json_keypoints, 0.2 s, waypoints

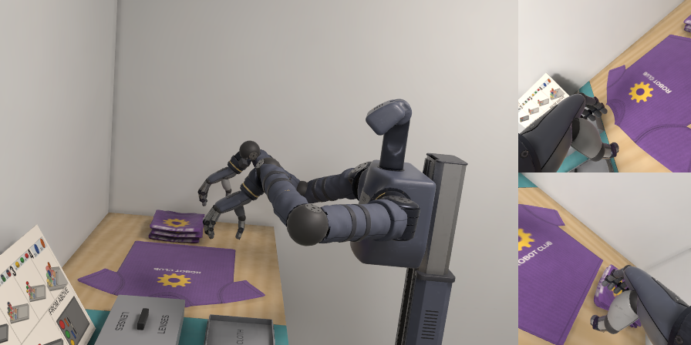R 579 -295 977, 0 0 -100, 100 1 0, 60, tips 15 10 124, 21 85 126, 4 86 125, -12 84 122, -27 86 109. L 520 130 1008, -1 0 -100, -100 -1 1, 60, tips 15 -10 124, 21 -85 126, 4 -86 125, -12 -84 122, -27 -86 109. Base. Camera 464 1725 1536, -1 -98 -21, -100 -1 9
{"right": {"points": [579.2, -295.7, 1096.6, 539.1, -295.7, 976.7, 618.9, -295.1, 976.6], "thumb": [15.2, 10.3, 124.4], "index": [21.0, 84.7, 125.6], "middle": [4.0, 85.7, 125.4], "ring": [-12.4, 83.5, 121.7], "little": [-27.2, 86.1, 109.1]}, "left": {"points": [520.5, 129.4, 1127.8, 479.8, 129.4, 1008.1, 559.6, 130.0, 1007.5], "thumb": [15.3, -10.3, 124.3], "index": [21.0, -84.7, 125.6], "middle": [4.1, -85.6, 125.4], "ring": [-12.4, -83.7, 121.6], "little": [-27.2, -86.1, 109.1]}, "base": [0.0, 0.0, 0.000]}

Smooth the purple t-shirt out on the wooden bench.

{"right": {"points": [579.3, -294.4, 1076.5, 542.9, -292.3, 956.5, 615.5, -292.8, 956.4], "thumb": [15.6, 17.2, 123.9], "index": [21.0, 79.1, 125.1], "middle": [4.0, 81.7, 124.9], "ring": [-12.4, 80.8, 121.7], "little": [-27.2, 83.0, 109.0]}, "left": {"points": [536.4, 133.1, 1097.0, 500.0, 133.0, 977.0, 572.8, 133.0, 977.0], "thumb": [15.2, -17.1, 123.9], "index": [21.0, -79.6, 125.1], "middle": [4.1, -81.6, 124.9], "ring": [-12.4, -81.0, 121.6], "little": [-27.1, -83.0, 109.0]}, "base": [0.0, 0.0, -0.002]}
